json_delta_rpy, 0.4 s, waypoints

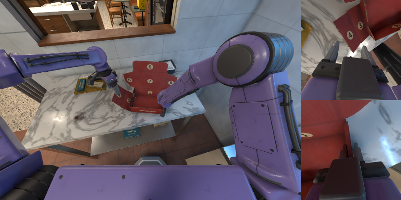R 521 -107 25, 51 -12 -85, -9 -99 9, 21. L 517 217 158, 0 -5 -100, -70 -72 3, 70. Base. Head 0 55. Camera 119 -1 612, 57 0 -82, 0 -100 0

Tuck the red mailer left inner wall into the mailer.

{"right": {"position": {"x": 2.3, "y": 2.5, "z": -6.4}, "rotation": {"roll": -0.6, "pitch": -1.0, "yaw": -0.7}}, "left": {"position": {"x": 5.7, "y": 56.4, "z": -7.9}, "rotation": {"roll": 1.9, "pitch": 0.6, "yaw": 21.8}}}
